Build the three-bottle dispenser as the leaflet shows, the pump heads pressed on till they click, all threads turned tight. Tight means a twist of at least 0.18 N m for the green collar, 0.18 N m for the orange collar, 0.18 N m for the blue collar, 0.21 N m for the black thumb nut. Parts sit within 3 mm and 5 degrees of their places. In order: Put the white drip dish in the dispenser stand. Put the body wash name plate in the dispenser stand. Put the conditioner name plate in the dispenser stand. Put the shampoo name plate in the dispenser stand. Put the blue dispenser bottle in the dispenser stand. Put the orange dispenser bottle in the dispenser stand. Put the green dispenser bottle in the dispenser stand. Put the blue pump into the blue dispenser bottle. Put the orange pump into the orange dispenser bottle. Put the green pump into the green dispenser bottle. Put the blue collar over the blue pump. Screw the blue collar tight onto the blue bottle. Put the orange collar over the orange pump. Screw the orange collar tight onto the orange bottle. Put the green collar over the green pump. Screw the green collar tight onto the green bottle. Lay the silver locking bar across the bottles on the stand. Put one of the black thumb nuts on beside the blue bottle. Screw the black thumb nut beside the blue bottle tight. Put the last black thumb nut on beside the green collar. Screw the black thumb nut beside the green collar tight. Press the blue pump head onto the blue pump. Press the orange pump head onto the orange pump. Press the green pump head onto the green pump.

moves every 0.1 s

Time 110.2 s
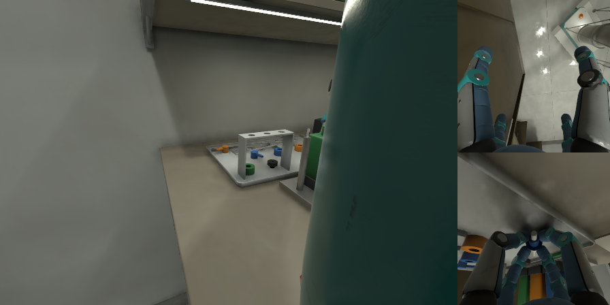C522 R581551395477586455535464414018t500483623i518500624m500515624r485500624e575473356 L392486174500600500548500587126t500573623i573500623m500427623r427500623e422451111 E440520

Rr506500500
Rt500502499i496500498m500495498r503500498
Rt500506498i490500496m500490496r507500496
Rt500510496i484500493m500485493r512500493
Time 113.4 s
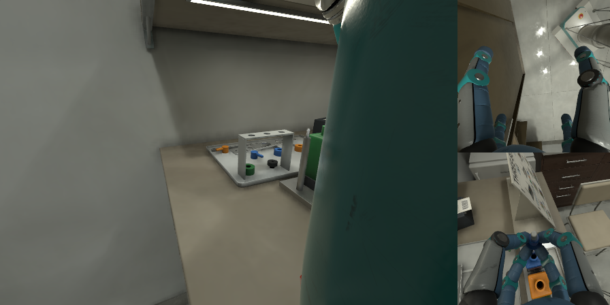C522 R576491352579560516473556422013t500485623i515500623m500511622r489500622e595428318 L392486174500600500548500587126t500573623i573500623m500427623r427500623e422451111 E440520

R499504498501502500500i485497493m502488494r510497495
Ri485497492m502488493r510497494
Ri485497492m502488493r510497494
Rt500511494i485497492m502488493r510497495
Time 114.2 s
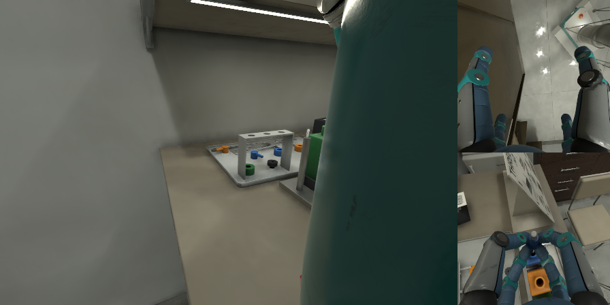C522 R576494352576564513469553421013t500485623i515500623m500511622r489500622e596428317 L392486174500600500548500587126t500573623i573500623m500427623r427500623e422452111 E440520

R501519500i485497492m502488493r509497495
R500525500i485497492m502488493r509496495
R500527500i485497492m502488493r509496495
R501529500i485496492m502488494r509496495
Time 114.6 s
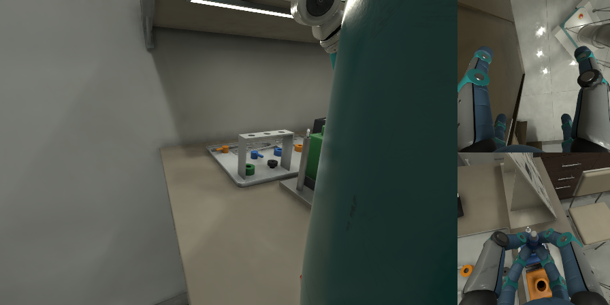C522 R576505352576564513469552421013t500485623i515500623m500511622r489500622e593430323 L392486174500600500548500587126t500573623i573500623m500427623r427500623e422451111 E440520

R501525500i485496492m502489494r509496495
R500516500i485496492m502489494r509496496
R500508500i485496492m502489494r509496496
Ri485496492m502489494r509496496
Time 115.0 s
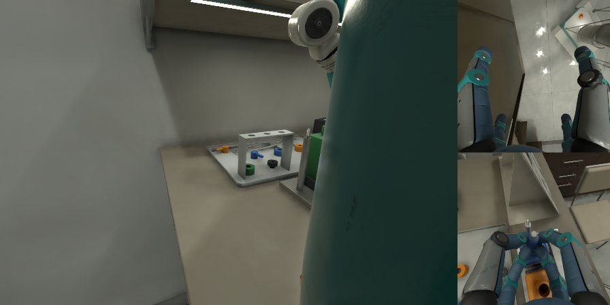C522 R576512352576564513469552421013t500485623i515500623m500511622r489500622e591432328 L392486174500600500548500587126t500573623i573500623m500427623r427500623e422451111 E440520

Ri485496492m502489494r509496495
Ri485496492m502489494r509496495
Ri485496492m502489494r509496495
Ri485496492m502489494r509496495
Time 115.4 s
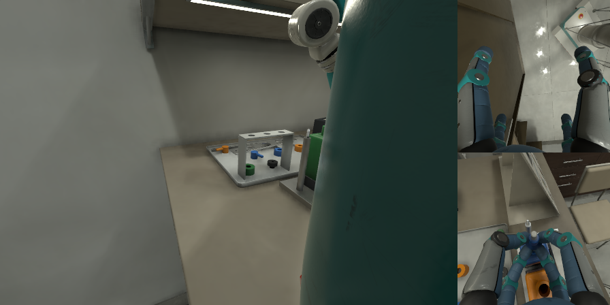C522 R576512352576564513469552421013t500485623i515500623m500511622r489500622e591432328 L392486174500600500548500587126t500573623i573500623m500427623r427500623e422451111 E440520

Ri485496492m502489494r509496495
R500501500i485496492m502489494r509496495
R500503500i485496492m502489494r508496495
R501504500i485496492m502489494r508496495
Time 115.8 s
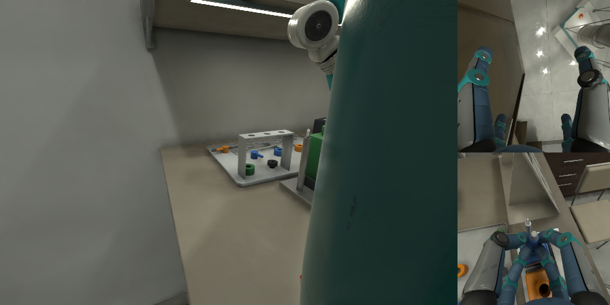C522 R576513352576564513469552421013t500485623i515500623m500511622r489500622e591433329 L392486174500600500548500587126t500573623i573500623m500427623r427500623e422451111 E440520

R501504500i485496492m502489494r508495496
R500505500i485496492m502489494r508495496
R500504500i485496492m502489494r508495496
Ri485495492m502489494r508495496
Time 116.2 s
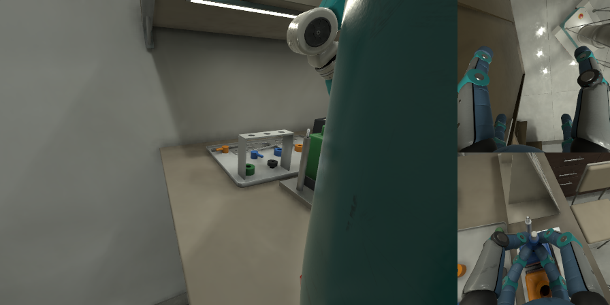C522 R576515352576564513469552421013t500485623i515500623m500511622r489500622e590434330 L392486174500600500548500587126t500573623i573500623m500427623r427500623e422451111 E440520

Ri485495492m502489494r508495496
Ri485495492m503489494r508495496
Ri485495492m503489494r508495496
Rt500508496i488497494m502492496r506497497
Rt500503499i496499498m501497499r502499499
Rt500499500i501500500m500501500r499500500
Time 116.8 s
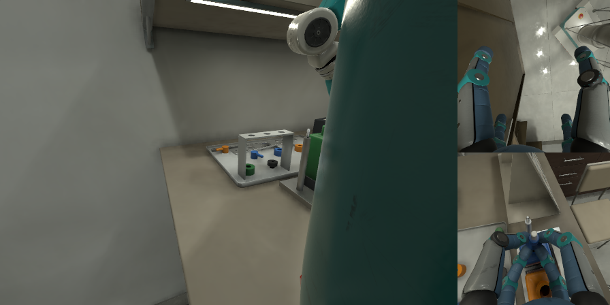C522 R576515352576564513469552421013t500484623i516500623m500511623r488500622e590434330 L392486174500600500548500587126t500573623i573500623m500427623r427500623e422451111 E440520

Rt500498500i502500500m500502500r498500500
Rt500497500i503500500m500504500r496500500
Rt500496500i504500500m500505500r495500500
Rt500487499i512500499m500515500r486500500
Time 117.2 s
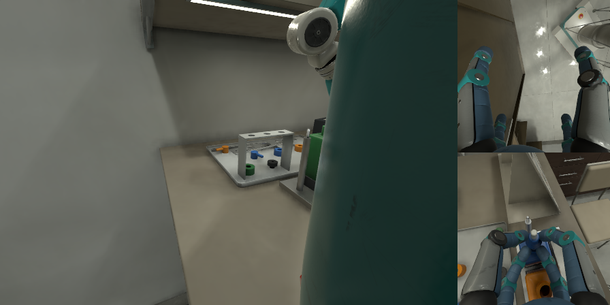C522 R576515352576564513469552421020t500481623i519500623m500515623r485500622e590434330 L392486174500600500548500587126t500573623i573500623m500427623r427500623e422451111 E440520

Rt500489500i511500500m500515500r486500501
hold
hold
Rr497500500
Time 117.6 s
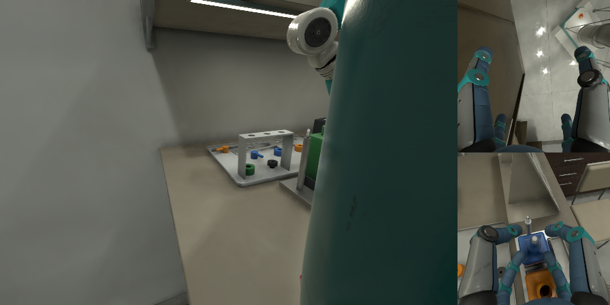C522 R576515352576564513469552421045t500470623i529500623m500529623r472500623e590434330 L392486174500600500548500587126t500573623i573500623m500427623r427500623e422451111 E440520

Rr498500500
R500498500
R500492499
R501484499
R501481499e507495487
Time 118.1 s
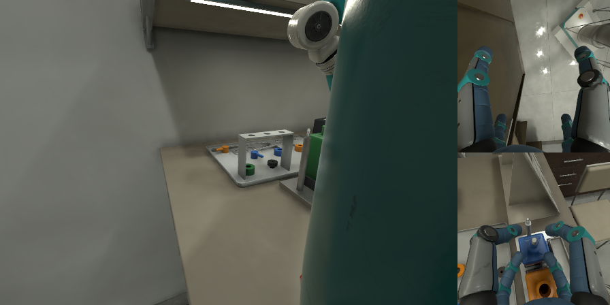C522 R576512352576564513469552421046t500470623i530500623m500530623r470500623e591432328 L392486174500600500548500587126t500573623i573500623m500427623r427500623e422451111 E440520

R500482499e507497489
R500489500
hold
hold
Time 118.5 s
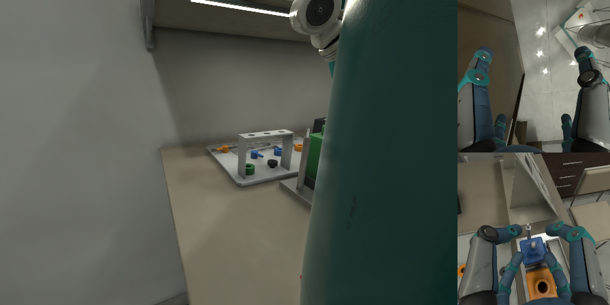C522 R576507352576564513469552421046t500470623i530500623m500530623r470500623e593431325 L392486174500600500548500587126t500573623i573500623m500427623r427500623e422451111 E440520

R501499500
R501498501500499501500t500504500i496500500m500497500r504500500
R500494504499496502500t500505500m500496500
R498492510498492504500t500501500i498500500m500499500r502500500
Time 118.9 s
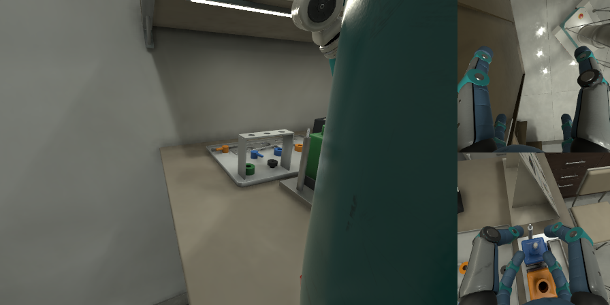C522 R576506353574566515471551419040t500474623i527500623m500527623r473500623e593431323 L392486174500600500548500587126t500573623i573500623m500427623r427500623e422451111 E440520

R496501523496486508500t500505498i492500498m500493498r507500498
R494513535494481510500t500502500i498500500m500499500r502500500
R493522543494479510500t500506499i493500498m500493499r507500498
R493528546494479511500t500499501i502500501m500501501r498500501
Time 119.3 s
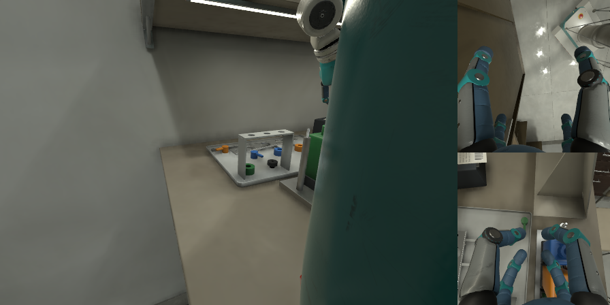C522 R572513369558577527488540409032t500477622i522500622m500523622r478500622e595431323 L392486174500600500548500587126t500573623i573500623m500427623r427500623e422451111 E440520

R492531546494479511500r498500501
R492532545495479511500
R493531545496480510500
R493528545496480510500
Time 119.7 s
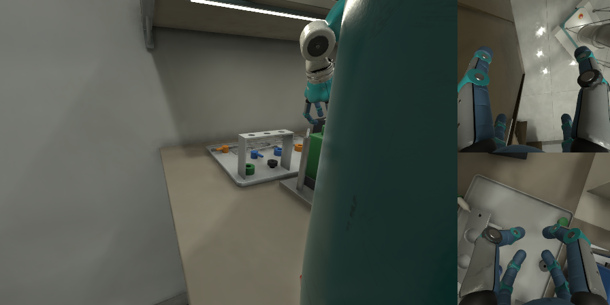C522 R568527389535587534511532406036t500475623i525500623m500525623r475500623e593437330 L392486174500600500548500587126t500573623i573500623m500427623r427500623e422451111 E440520

R492526545495479511500
R492524546495479511500
R493522545496479511500
R493520544497479511500
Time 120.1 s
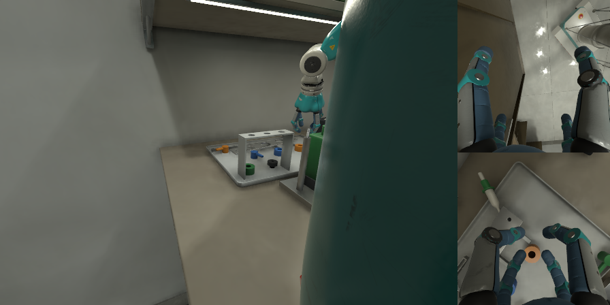C522 R563538409509594534534529411037t500475623i525500623m500525623r475500623e589444339 L392486174500600500548500587126t500573623i573500623m500427623r427500623e422451111 E440520

R494515541497480510500
R494512540497481509500
R494509539496482507500
R494505537495483506500
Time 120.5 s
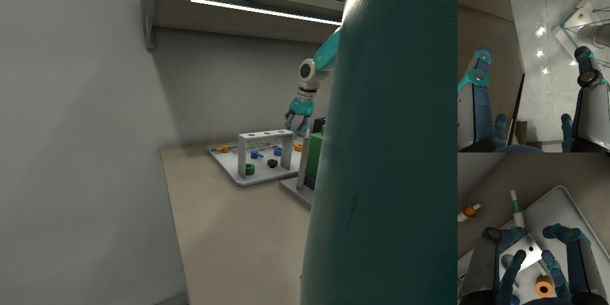C522 R559544426490596528554529421037t500475623i525500623m500525623r475500623e582455348 L392486174500600500548500587126t500573623i573500623m500427623r427500623e422451111 E440520

R493500534495485505500
R493496528495488504500
R496495517496493502500
R499496507498497501500
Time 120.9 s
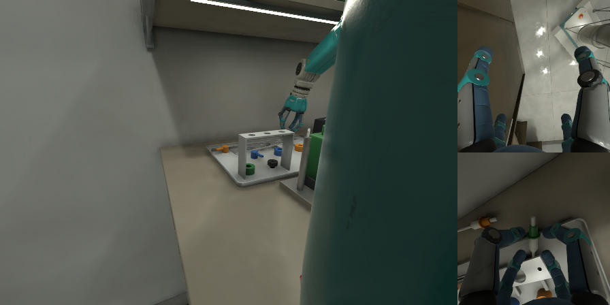C522 R556543436482597519564526427037t500475623i525500623m500525623r475500623e571467357 L392486174500600500548500587126t500573623i573500623m500427623r427500623e422451111 E440520

hold
hold
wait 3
R501498500
hold
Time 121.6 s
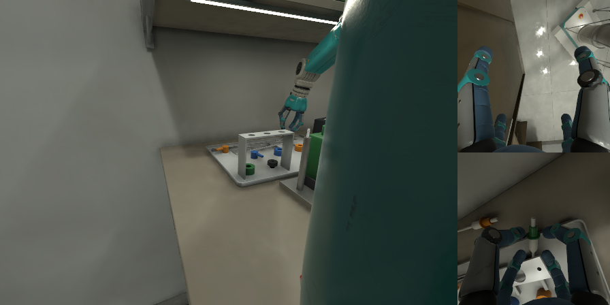C522 R556543436481596519564526427037t500475623i525500623m500525623r475500623e570468357 L392486174500600500548500587126t500573623i573500623m500427623r427500623e422451111 E440520

hold
hold
R499501499
R498503499
R498506500
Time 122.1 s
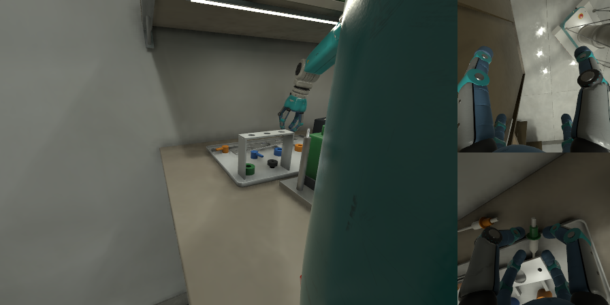C522 R556544436481596519564526428037t500475623i525500623m500525623r475500623e570468357 L392486174500600500548500587126t500573623i573500623m500427623r427500623e422451111 E440520

R498508501
R498510501
R499510501
R499508501
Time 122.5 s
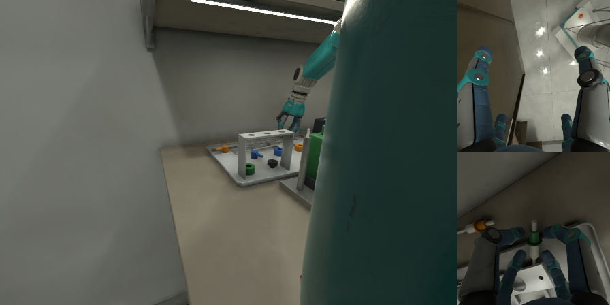C522 R555548436481597518564526427037t500475623i525500623m500525623r475500623e568471358 L392486174500600500548500587126t500573623i573500623m500427623r427500623e422451111 E440520

R499505501
R500502501
hold
hold
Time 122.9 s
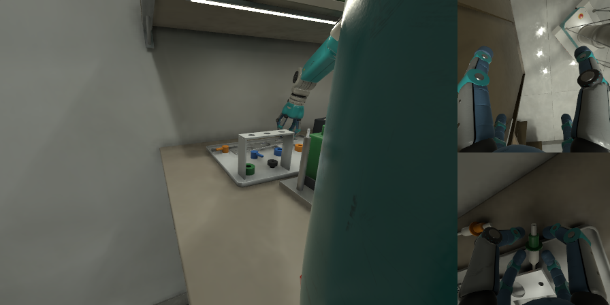C522 R555550437481596519564526427037t500475623i525500623m500525623r475500623e567473358 L392486174500600500548500587126t500573623i573500623m500427623r427500623e422451111 E440520

hold
Rt500505500i495500500m500496500r505500500
hold
Rt500505500i495500500m500496500r505500500
Rt500505500i494500500m500496500r505500500
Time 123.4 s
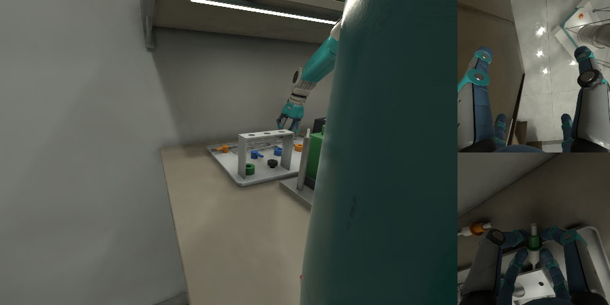C522 R555550437481596519564526427028t500480623i520500623m500521623r480500623e567473358 L392486174500600500548500587126t500573623i573500623m500427623r427500623e422451111 E440520

Rt500505500i495500500m500496500r505500500
Rt500505500i494500500m500496500r505500500
Rt500501500i499500500m500495500r506500500
Rt500503498i494500497m500496498r505500497
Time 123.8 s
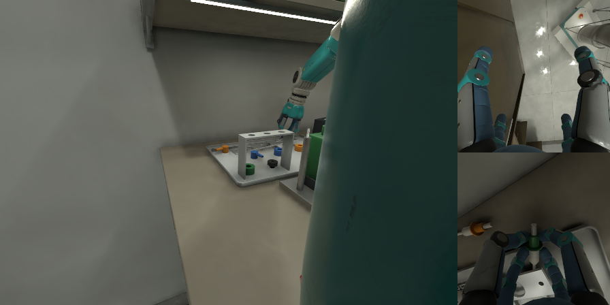C522 R555550437481596519564526427023t500483624i518500624m500519624r483500624e567473358 L392486174500600500548500587126t500573623i573500623m500427623r427500623e422451111 E440520

Rt500507496i489500494m500490495r510500494
Rt500511494i483500491m500485492r515500491
Rt500510495i485500492m500486493
hold
Rr513500494
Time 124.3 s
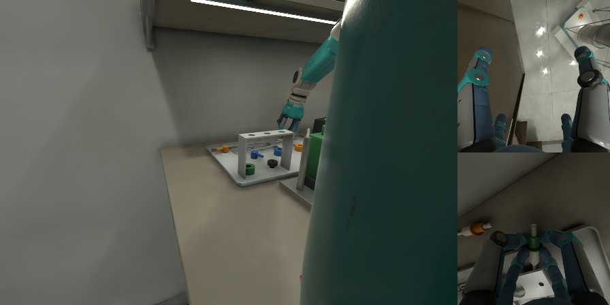C522 R555550437481596519564526427019t500485622i516500623m500517622r484500622e567473358 L392486174500600500548500587126t500573623i573500623m500427623r427500623e422451111 E440520

R500500500i486500493
hold
hold
hold
R501498501
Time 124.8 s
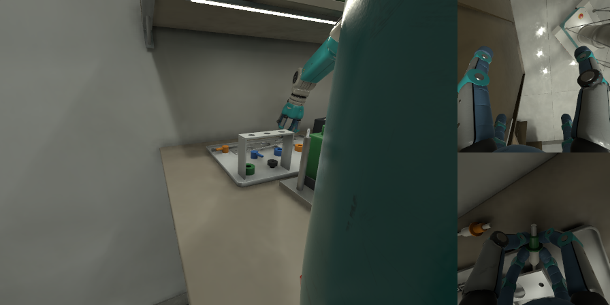C522 R555550437481596519564526427019t500485622i516500623m500517622r484500622e567474359 L392486174500600500548500587126t500573623i573500623m500427623r427500623e422451111 E440520

R501497503501500500500
R501496505502502500500
R501496507502504500500
R501496506502509500500
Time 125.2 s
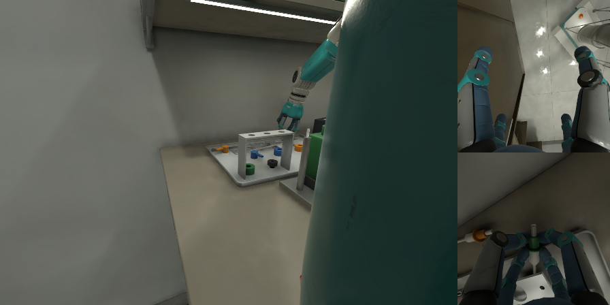C522 R555549439482596522560528425019t500485622i516500623m500517622r484500622e566475359 L392486174500600500548500587126t500573623i573500623m500427623r427500623e422451111 E440520

R500497504501514499500
R501498502501517499500
R500498501501518500500
R501499500501519500500
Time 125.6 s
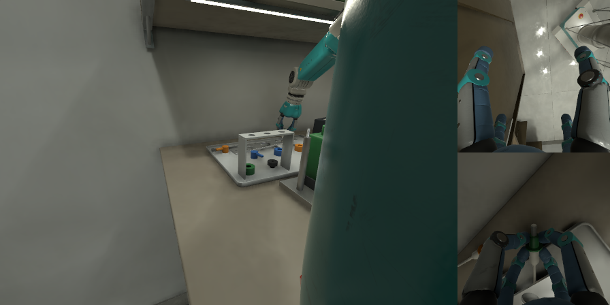C522 R555549441489596527540529413019t500485622i516500623m500517622r484500622e566472359 L392486174500600500548500587126t500573623i573500623m500427623r427500623e422451111 E440520

R501499500500519500500
R500499500500519500500
R499499499500518500500e494494501
R500499499500517501500
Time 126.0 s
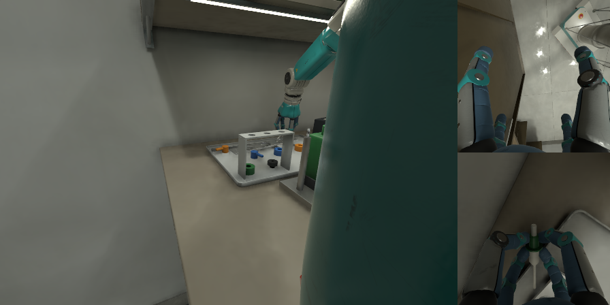C522 R555549440497596529514529405019t500485622i516500623m500517622r484500622e565469359 L392486174500600500548500587126t500573623i573500623m500427623r427500623e422451111 E440520

R500498500500516501500
R501499500500510500500
hold
hold
hold
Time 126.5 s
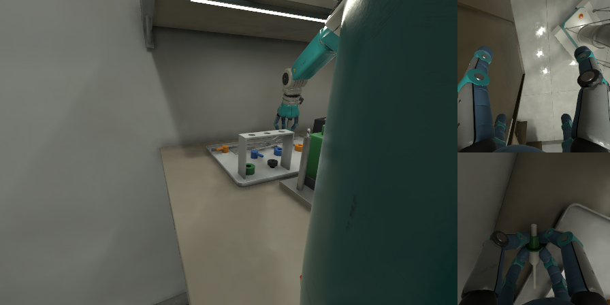C522 R555549441500596529503529404019t500485622i516500623m500517622r484500622e564469359 L392486174500600500548500587126t500573623i573500623m500427623r427500623e422451111 E440520

R500494499
R500489499
R502489496503502503500
R503492492507503505500
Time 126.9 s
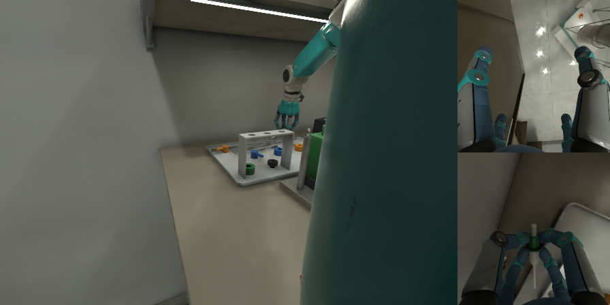C522 R555546440499595530501530405019t500485622i516500623m500517622r484500622e567466358 L392486174500600500548500587126t500573623i573500623m500427623r427500623e422451111 E440520

R504493485509505508500
R503493477509507510500
R504494465507509510500
R503494457504511508500
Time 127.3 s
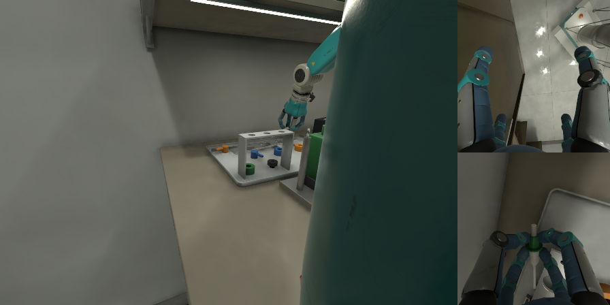C522 R557543431491590542487541410019t500485622i516500623m500517622r484500622e582456349 L392486174500600500548500587126t500573623i573500623m500427623r427500623e422451111 E440520

R503495452500512506500
R503497451497511503500
R503499451495511501500
R503500452493511501500e517490479
